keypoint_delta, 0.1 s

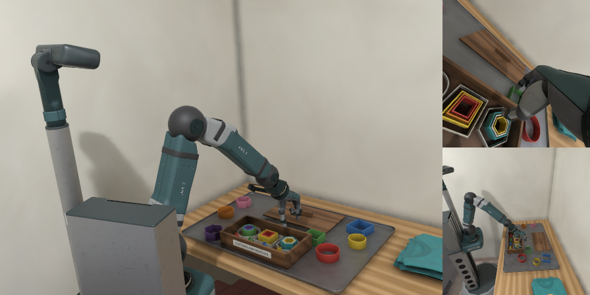R 188 684 1321, 4 100 -2, 74 -2 67, 36, tips 15 12 124, 15 82 125, 6 44 74. Camera 780, -2 29 96, 100 8 0

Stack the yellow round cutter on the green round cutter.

R551502493506500492507500491t500500500i500500500m500500500
